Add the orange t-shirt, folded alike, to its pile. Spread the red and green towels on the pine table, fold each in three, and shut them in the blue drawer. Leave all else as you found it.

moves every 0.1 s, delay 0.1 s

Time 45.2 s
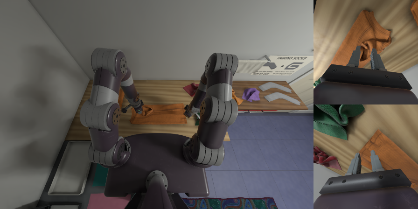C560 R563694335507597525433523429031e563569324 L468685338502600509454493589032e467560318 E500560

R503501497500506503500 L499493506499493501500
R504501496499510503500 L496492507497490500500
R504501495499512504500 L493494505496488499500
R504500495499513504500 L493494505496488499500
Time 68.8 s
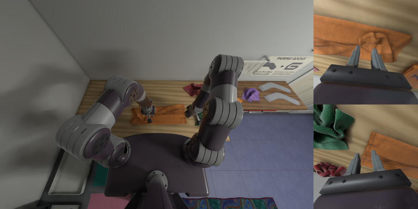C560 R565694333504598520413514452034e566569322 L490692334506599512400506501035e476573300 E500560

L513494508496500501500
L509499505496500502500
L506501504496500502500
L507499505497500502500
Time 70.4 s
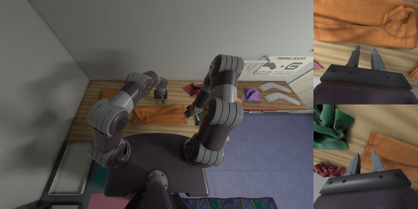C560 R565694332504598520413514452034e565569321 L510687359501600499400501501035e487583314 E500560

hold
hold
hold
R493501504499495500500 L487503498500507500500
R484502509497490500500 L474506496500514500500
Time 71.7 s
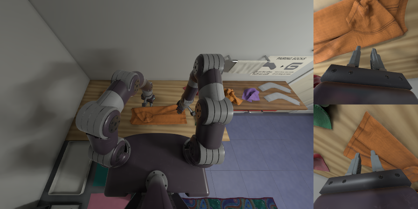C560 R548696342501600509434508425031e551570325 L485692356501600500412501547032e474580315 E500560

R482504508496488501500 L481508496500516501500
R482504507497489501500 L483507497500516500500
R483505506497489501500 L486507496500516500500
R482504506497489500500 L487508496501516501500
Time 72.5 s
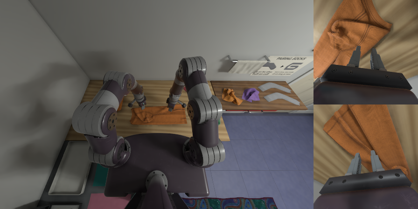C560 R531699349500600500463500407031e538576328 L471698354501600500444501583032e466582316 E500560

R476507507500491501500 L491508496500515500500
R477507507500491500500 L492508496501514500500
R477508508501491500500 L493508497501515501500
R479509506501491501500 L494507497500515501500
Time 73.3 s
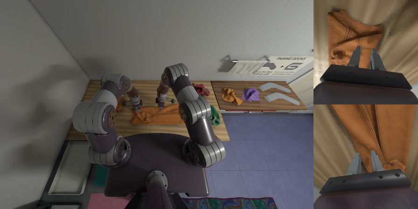C560 R511706355501600499491499400031e524585329 L463705351501600500488500599032e462586318 E500560

R497512501501495500500 L499512498501508500500
R499514500 L499513499500503500500
R500515500500500501500 L500514499
R500515500 L501514499
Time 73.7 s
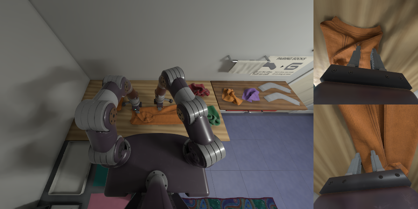C560 R509711356501600500499500400031e522590330 L462710351502600500501500600032e461590320 E500560

R501510499500500500497 L501509499501500501497
L501503499501500501508
L501501499500500500500
L501502499
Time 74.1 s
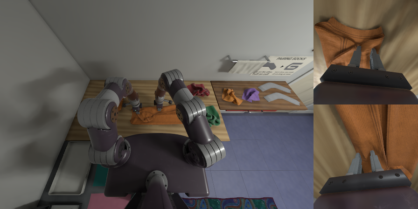C560 R508715357501600499499499400028e522594331 L462714351501600500501500600029e462593321 E500560

R501502499
hold
R501502499500500500503
hold
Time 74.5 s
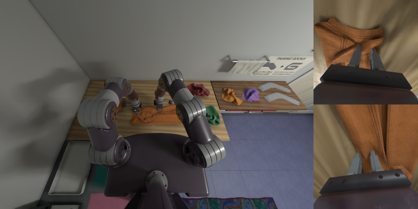C560 R508715357501600499499499400028e522594331 L462714351501600500501500600030e461594321 E500560

R501502498500500501497
hold
hold
R502502499500500500504 L501501499500500500494
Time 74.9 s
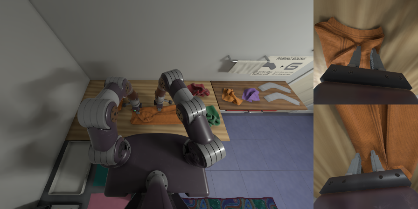C560 R508715357501600500499500400031e522594331 L462714351501600500501500600030e461594321 E500560

hold
hold
hold
hold
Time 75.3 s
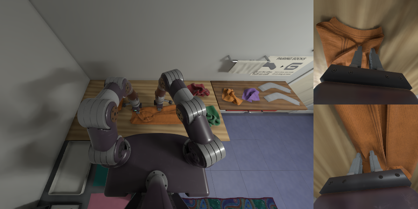C560 R508715357501600500499500400025e522594331 L462714351502600500501500600024e461593321 E500560

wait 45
R501501499500500500504 L501502499500500501494
hold
R501502499500500500497
hold
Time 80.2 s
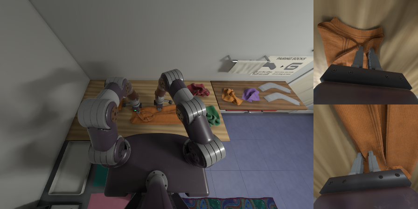C560 R508715357501600500499500400020e522594331 L462714351501600500501500600019e462594321 E500560

hold
R502502498500500500494 L501501499500499500493
hold
L502502499500500500497
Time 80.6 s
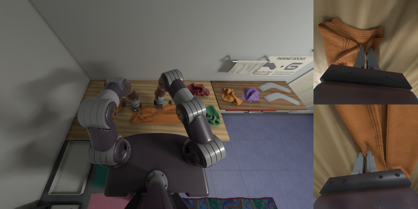C560 R508715357501600500500500400012e522594331 L462714351501600500501500600012e462593321 E500560

R501502498499500500494 L502502499501500500494
R501502498499500500494 L501501499501500500495
hold
hold
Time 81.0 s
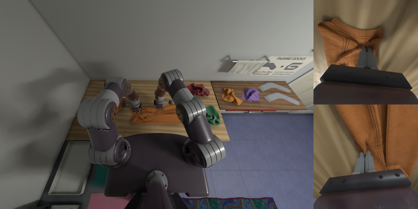C560 R508715357501600499500499400006e522594331 L462714351501600501501499600004e461593321 E500560

hold
R502502498500500500490 L501501499500500500490
hold
hold
R501501499 L502501500
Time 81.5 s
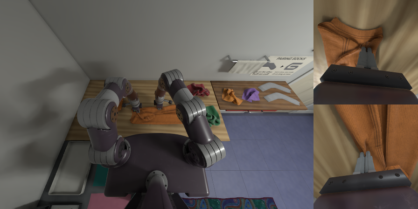C560 R508715357501600500500500400005e522594331 L462714351502600501501499600004e461593321 E500560

R502496501 L502496503
R502491503 L501491506
R501493503 L501493504
hold
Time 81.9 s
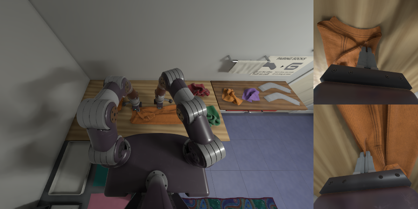C560 R509712358501600499500499400005e522592330 L462711353501600501501499600004e461592321 E500560

hold
L501500500
hold
hold
hold
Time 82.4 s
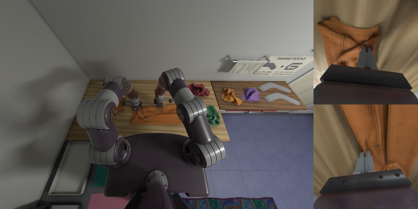C560 R508712358501600499500499400005e522592330 L462711353501600500501500600004e461592321 E500560

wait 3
R501499503 L501498505
R501498507 L501496511
R502498508 L501497514
R502500509 L502499515
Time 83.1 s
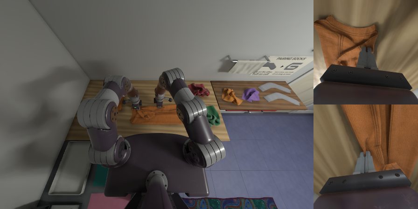C560 R508712360501600499500499400005e523592331 L462710356501600500501500600004e461592321 E500560

R501501509 L502501514
R501502507 L501501512
R501502503 L501501506
L501501501
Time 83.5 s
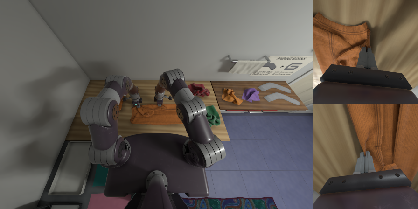C560 R509712364501600499500499400005e524594331 L462710362501600500501500600004e461594323 E500560

hold
hold
hold
R501502501498500499500 L501502503495500501500
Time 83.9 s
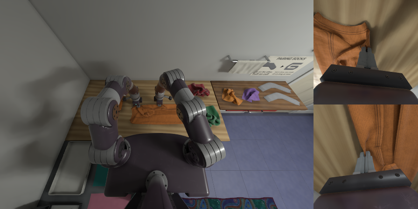C560 R509712364501600499500499400005e524594332 L462710362501600500501500600004e461594324 E500560

R501503502495500498500 L501504506491500501500
R501504502493500498500 L501505507490500500500
R501504502494500498500 L501504506490500500500
R501503501495500498500 L501503504490500501500
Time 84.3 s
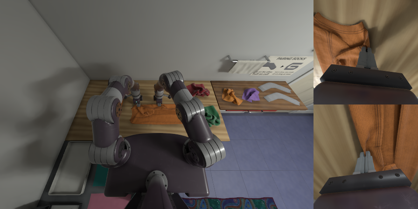C560 R508713365504600491499491400005e523598332 L462712365501599487501513599004e461599328 E500560

R501502501495500498500 L501503503490500501500
R502502501495500498500 L501503502491500500500e495519514
R502502501495500498517 L501502502491500500518e494511520
L501501500494500500500
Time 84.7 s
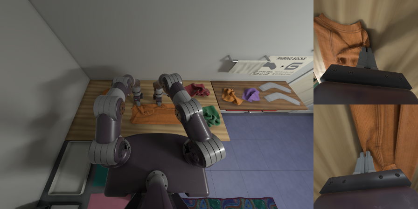C560 R509713366507598484499484401005e523602334 L462712367500596473501527596008e462606333 E500560

L501501499
R501501498500500500500
R501499498 L501499499
R501493499502500501500 L501493501502500500500
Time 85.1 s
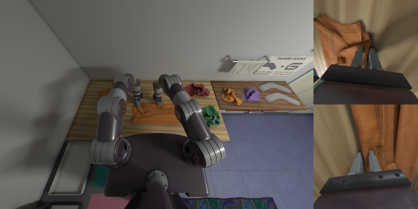C560 R509714366508598482499482402022e523605334 L462713366500595469501531595022e462608336 E500560

R501485501503501501504 L501485504505500500504
R503478500504504501500 L502478503507496501500
R506474498506508502500 L503475501508492502506
R511477494506512501503e499484497 L505478499508489502500e496468497
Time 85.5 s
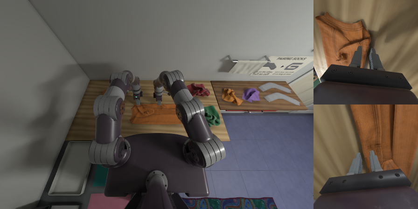C560 R509706366506599487495487401026e524597333 L462706368501597477496523597028e462600334 E500560

R515481492505513501504e504475493 L507482498507488502500e495483500
R516485492504513501500e500485496 L508485498506488503500e499480494
R516489492503514500500 L509488499506487503500
R517493491501514500500 L509492497504486502500
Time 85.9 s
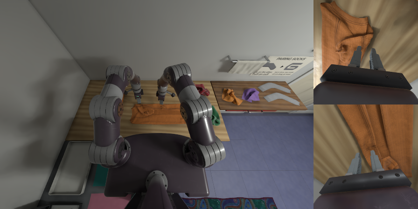C560 R515699364503600494475495403030e528585330 L465698368500599488478512597028e463587332 E500560

R517493491500514499500 L509492498502486501503
R516495491499514499500 L509493498501486500500
R516495491499514499500 L509493497501485500500
R517495491499514499500 L509494497501486501500
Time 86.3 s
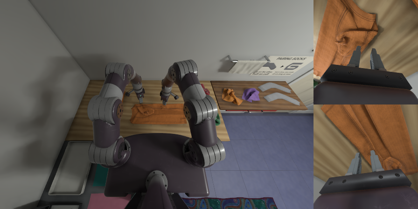C560 R522695360503600493454495411030e532580328 L468694367501600492457508590031e465582330 E500560

R518496490498514499500 L510494498501486501500
R518496491499514499500 L511494498501486501500
R517496491499514499503 L511495498501486501500
R517496491499514499500 L511495497501485501500
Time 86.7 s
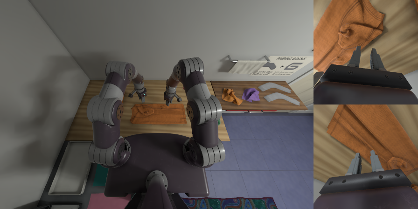C560 R529693357503600491436495423030e537576327 L472691367502600494438506578031e467579328 E500560

R518497490499514499500 L512495498501485501500
R519497490499514499500 L512496498501486500500
R519498490499514498500 L513497498501486500500
R519498490499514498500 L513497498501486501500
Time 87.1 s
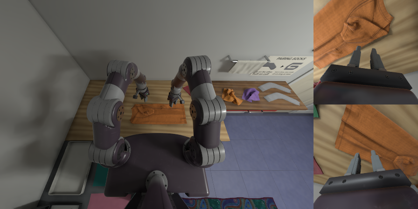C560 R536691353502599490421495439033e542573326 L477689366502600496422504563031e470577326 E500560

R520498490499514499500 L513497498501486501503
R520499490499514499500 L514497498501486501500
R520499490499514499500 L514498499501485501500
R520499490499514499500 L514498499501485500500
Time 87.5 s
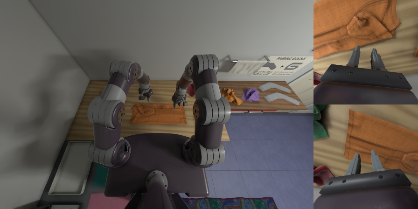C560 R544690349502599488409496458033e547571325 L483688365501600498410502544034e473576325 E500560

R520499491499514499500 L514499498501486500500
R519500491499512499500 L513500498501488501500
R516501491499510499500 L512500499501490501500
R512501494500508499500 L509500499501492500500
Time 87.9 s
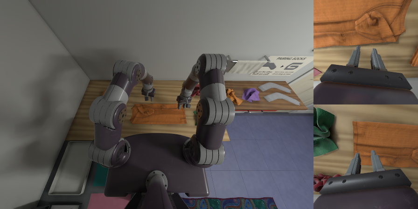C560 R552690345500599486403497477033e553570324 L488687365501600499403501525034e477576324 E500560

R509501496500505499500 L506500499500495500500
R505501497500503500500 L503500499500497500500
L502501500
hold
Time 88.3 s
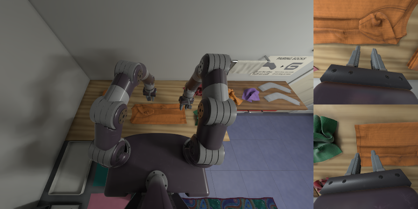C560 R555690343500599486401498484033e556569324 L490687365501600500402501517034e478576323 E500560

hold
L501500499
B507495500
B518487500
B526482500
